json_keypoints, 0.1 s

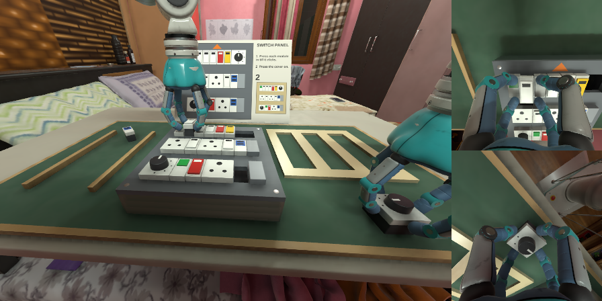R 365 -163 39, 1 0 -100, -22 98 0, 44, tips 0 -29 123, 29 0 122, 0 29 123, -29 0 123. L 485 184 83, 0 0 -100, 82 -58 0, 43, tips 0 29 122, 28 0 122, 0 -28 123, -28 0 122. Camera 165 22 210, 84 21 -50, 24 -97 0
{"right": {"points": [363.5, -162.7, 159.4, 371.6, -193.9, 39.4, 357.6, -131.1, 39.4], "thumb": [0.0, -29.0, 122.6], "index": [28.8, 0.0, 122.3], "middle": [0.0, 28.8, 122.7], "ring": [-28.6, 0.0, 122.5]}, "left": {"points": [485.0, 184.1, 202.8, 510.6, 165.9, 82.8, 459.1, 202.2, 82.8], "thumb": [0.0, 28.6, 122.3], "index": [27.8, 0.0, 122.4], "middle": [0.0, -27.8, 122.7], "ring": [-27.6, 0.0, 122.2]}}

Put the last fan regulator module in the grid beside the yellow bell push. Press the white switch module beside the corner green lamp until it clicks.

{"right": {"points": [363.3, -162.8, 158.8, 371.3, -193.5, 38.8, 357.5, -131.7, 38.8], "thumb": [0.0, -28.6, 123.0], "index": [25.6, 0.0, 123.0], "middle": [0.0, 28.2, 123.0], "ring": [-25.2, 0.0, 123.1]}, "left": {"points": [484.5, 183.6, 219.2, 506.1, 168.4, 99.2, 463.0, 198.8, 99.1], "thumb": [0.0, 22.0, 123.3], "index": [21.2, 0.0, 123.4], "middle": [0.0, -20.2, 123.2], "ring": [-22.1, 0.0, 123.3]}}
